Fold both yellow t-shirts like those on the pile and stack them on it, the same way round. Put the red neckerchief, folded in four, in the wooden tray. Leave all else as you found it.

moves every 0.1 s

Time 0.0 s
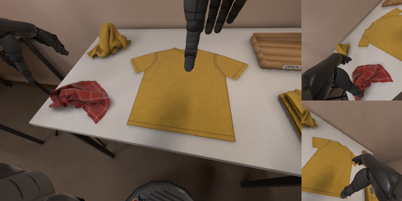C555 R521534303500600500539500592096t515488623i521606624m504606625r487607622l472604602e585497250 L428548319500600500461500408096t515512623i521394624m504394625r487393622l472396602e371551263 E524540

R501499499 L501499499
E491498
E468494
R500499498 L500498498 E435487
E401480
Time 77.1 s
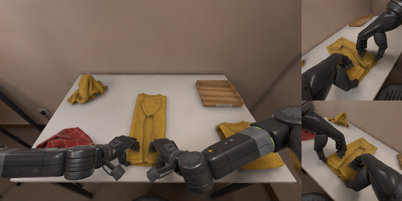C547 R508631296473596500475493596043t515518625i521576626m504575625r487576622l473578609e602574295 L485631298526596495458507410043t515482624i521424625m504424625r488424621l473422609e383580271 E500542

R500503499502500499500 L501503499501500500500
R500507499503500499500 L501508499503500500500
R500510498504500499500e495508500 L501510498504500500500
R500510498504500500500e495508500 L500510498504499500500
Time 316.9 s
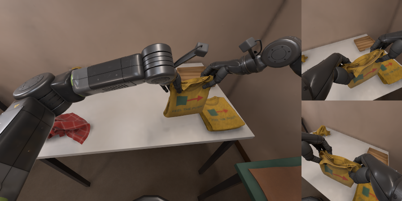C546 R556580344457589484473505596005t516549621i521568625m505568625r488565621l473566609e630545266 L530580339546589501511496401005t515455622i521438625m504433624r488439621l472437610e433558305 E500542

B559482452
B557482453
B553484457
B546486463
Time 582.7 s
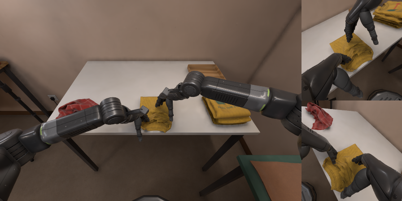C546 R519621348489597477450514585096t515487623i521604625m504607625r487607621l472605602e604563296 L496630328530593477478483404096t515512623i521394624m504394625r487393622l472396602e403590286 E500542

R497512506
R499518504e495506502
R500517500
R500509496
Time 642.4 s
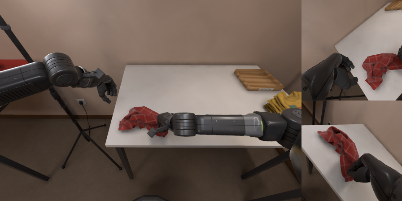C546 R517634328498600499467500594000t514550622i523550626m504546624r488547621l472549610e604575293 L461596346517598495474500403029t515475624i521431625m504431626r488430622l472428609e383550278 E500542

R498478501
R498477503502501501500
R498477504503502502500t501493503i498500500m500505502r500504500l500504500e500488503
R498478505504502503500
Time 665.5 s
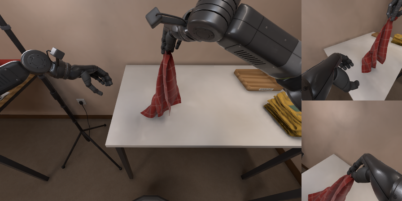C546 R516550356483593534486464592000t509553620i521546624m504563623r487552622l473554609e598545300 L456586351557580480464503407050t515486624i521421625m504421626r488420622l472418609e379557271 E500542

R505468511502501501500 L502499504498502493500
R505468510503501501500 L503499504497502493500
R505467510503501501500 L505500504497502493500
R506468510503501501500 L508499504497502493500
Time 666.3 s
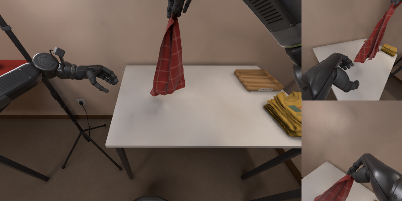C546 R520523366482590540489458590000t509553620i521546624m504563623r487552622l473554609e593534301 L462586355571563470458504409050t515486624i521421625m504421626r488420622l472418609e384563278 E500542

R506473506502501501500 L512500504497502495500
R505479504 L510498503498501496500
R504485502501501501500 L507499502499501497500
R503491500m501493498e500494498
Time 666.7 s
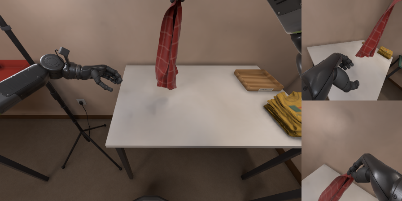C546 R521515369481589541491457590000t509553620i521546624m504563623r487552622l473554609e591530300 L465586357574558466456504410050t515486624i521421625m504421626r488420622l472418609e386565281 E500542

hold
hold
R501499499
hold
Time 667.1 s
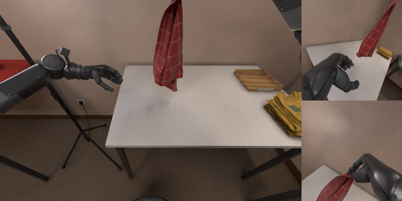C546 R521514369481589542491456589000t509553620i521546624m505563623r487552622l473554609e591529300 L466586357574558466456504410050t515486624i521421625m504421626r488420622l472418609e387565281 E500542

hold
hold
hold
hold
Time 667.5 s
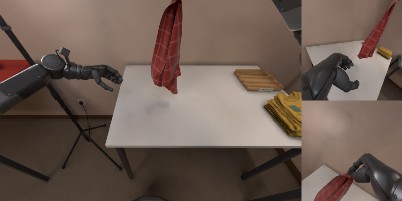C546 R521514369481589542491456589000t509553620i521546624m505563623r487552622l473554609e591529300 L466586357574558466456504410050t515486624i521421625m504421626r488420622l472418609e387565281 E500542

hold
hold
R502499498 L502499499
hold
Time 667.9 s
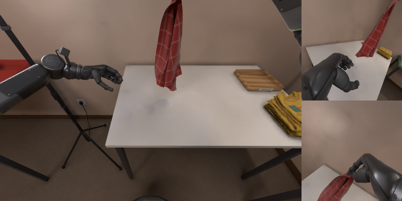C546 R521514369481589542491456589000t509553620i521546624m505563623r487552622l473554609e591529300 L466586357574558466456504410050t515486624i521421625m504421626r488420622l472418609e387565281 E500542

hold
hold
hold
hold
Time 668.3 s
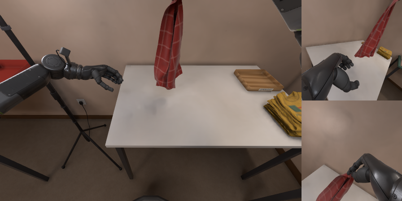C546 R522514369481589542491456589000t509553620i521546624m505563623r487552622l473554609e591529300 L466587357574558466456504410050t515486624i521421625m504421626r488420622l472418609e387565281 E500542

hold
hold
hold
hold
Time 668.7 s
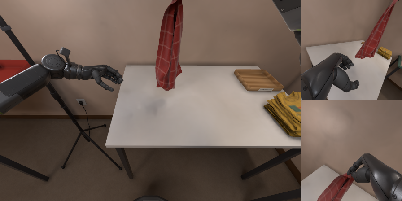C546 R522514369481589542491456589000t509553620i521546624m505563623r487552622l473554609e591529300 L466587357574558466456504410050t515486624i521421625m504421626r488420622l472418609e387565281 E500542

hold
hold
hold
hold
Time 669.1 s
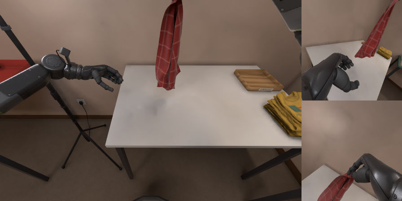C546 R522514369481589542491456589000t509553620i521546624m505563623r487552622l473554609e591529300 L466587357574558466456504410050t515486624i521421625m504421626r488420622l472418609e387565281 E500542

hold
hold
hold
hold
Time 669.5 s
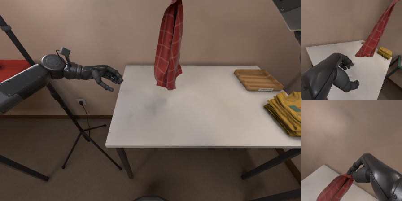C546 R522514369481589542491456589000t509553620i521546624m505563623r487552622l473554609e591529300 L466587357574558466456504410050t515486624i521421625m504421626r488420622l472418609e387565281 E500542

hold
hold
hold
hold
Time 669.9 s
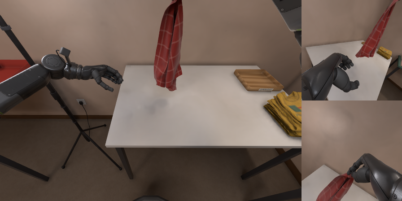C546 R522514369481589542491456589000t509553620i521546624m505563623r487552622l473554609e591529300 L466587357574558466456504410050t515486624i521421625m504421626r488420622l472418609e387565281 E500542

hold
hold
hold
hold
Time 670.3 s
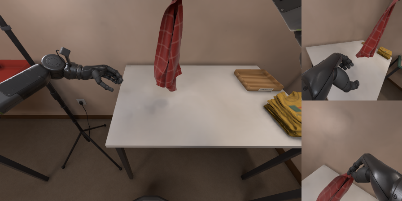C546 R522514369481589542491456589000t509553620i521546624m505563623r487552622l473554609e591529300 L466587357574558466456504410050t515486624i521421625m504421626r488420622l472418609e387565281 E500542

hold
hold
hold
hold
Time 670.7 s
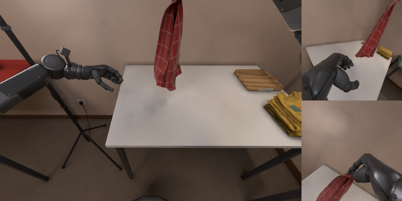C546 R522514369481589542491456589000t509553620i521546624m505563623r487552622l473554609e591529300 L466587357574558466456504410050t515486624i521421625m504421626r488420622l472418609e387565281 E500542

hold
hold
hold
hold
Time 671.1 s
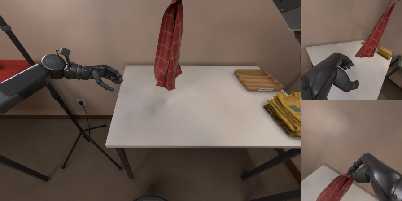C546 R522514369481589542491456589000t509553620i521546624m505563623r487552622l473554609e591529300 L466587357574558466456504410050t515486624i521421625m504421626r488420622l472418609e387565281 E500542

hold
hold
hold
hold
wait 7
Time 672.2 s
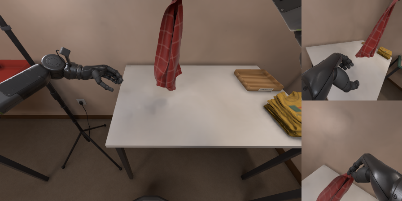C546 R522514369481589542491456589000t509553620i521546624m505563623r487552622l473554609e591529300 L466587357574558466456504410050t515486624i521421625m504421626r488420622l472418609e387565281 E500542

hold
hold
hold
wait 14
R501498498500499500500 L501499500
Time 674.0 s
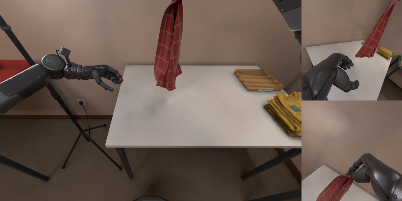C546 R522514369481589542491456589000t509553620i521545624m505563623r487552622l473554609e591529300 L466587357574558466456504410050t515486624i521421625m504421626r488420622l472418609e387565281 E500542

R502498498500498500500 L501499500499500499500
R502498499500496500500 L502499501
R502499499500495500500 L502500501499500499500
R502499499501494499500 L502500502499500499500
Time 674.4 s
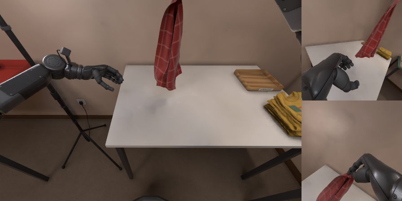C546 R522514369480589541486456589000t509553620i521545624m505563623r487552622l473554609e592529300 L466587357575556465456503410050t515486624i521421625m504421626r488420622l472418609e387566282 E500542

R503498499501493499500 L502500502498500498500
R502498499500493500500 L503500503498500498500
R502498499500493500500 L503500503498500498500
R502498499500492500500 L502501503498500498500
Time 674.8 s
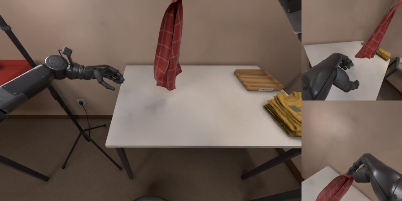C546 R522513369477589539477456587000t509553620i521545624m505564623r487552622l473554609e593531300 L467587359576553464456502410050t515486624i521421625m504421626r488420622l472418609e389567283 E500542

R502498499500492500500 L501501503498500498500
R502498499500492500500 L502501502
R502498499500493499500 L502500502498500499500
R503498499500493499500 L502501502498500498500
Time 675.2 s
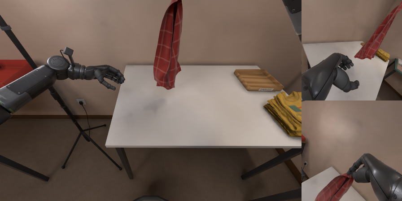C546 R522513369473589536467457584000t509553620i521545624m505564624r487552622l473554609e594532300 L467588360577551462456500410050t515486624i521421625m504421626r488420622l472418609e390568284 E500542

R502498499501493500500 L502501503498500498500
R502498499500492500500 L502501503499500498500
R502498499500492500500 L503500503499500498500
R502498499500492499500 L502500502498500498500
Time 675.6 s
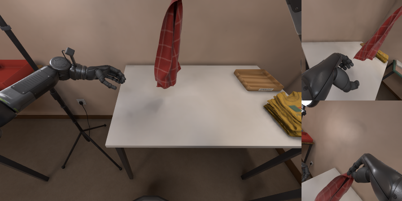C546 R523513369470590533458457580000t508553620i521544623m505564624r487552622l473554609e594533300 L468589362579547461456500410050t515486624i521421625m504421626r488420622l472418609e392569286 E500542

R502499499501493499500 L502500502498500498500
R502498499500493500500 L502500503498500499500
R502498499500493500500 L502501503498500499500
R502498499500492499500 L502500503498500498500
